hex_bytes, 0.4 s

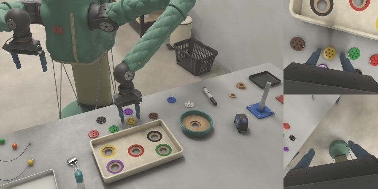R -469 624 1005, 0 100 0, -98 0 20, 110. L -55 828 908, 10 97 -24, -92 0 -40, 62. Camera 852, 0 61 79, 100 1 0

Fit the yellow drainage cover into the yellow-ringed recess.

8007FF8008008007FF0007E78048528008007FF706
